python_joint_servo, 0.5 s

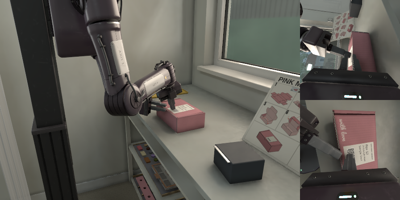R joints 5 10 -37 101 -32 -74 -16, 430 18 94, 31 19 -93, 95 -7 30, 0. L joints 26 43 -106 88 53 12 -43, 393 42 88, 70 -71 -10, -7 7 -99, 13. Torso joints 840. Base. Camera -49 -873 477, 36 88 -32, 92 -39 -3
right.servo_j([0.083, 0.178, -0.644, 1.759, -0.562, -1.298, -0.279])
right.gripper.move(0.000)
left.servo_j([0.449, 0.744, -1.845, 1.543, 0.920, 0.206, -0.752])
left.gripper.move(0.013)
torso.move(0.840)
base.move(0.000, 0.000, 0.000)

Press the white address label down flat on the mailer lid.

right.servo_j([-0.018, 0.217, -0.495, 1.976, -0.506, -1.413, -0.164])
right.gripper.move(0.030)
left.servo_j([0.544, 0.877, -1.881, 1.771, 0.880, 0.132, -0.799])
left.gripper.move(0.030)
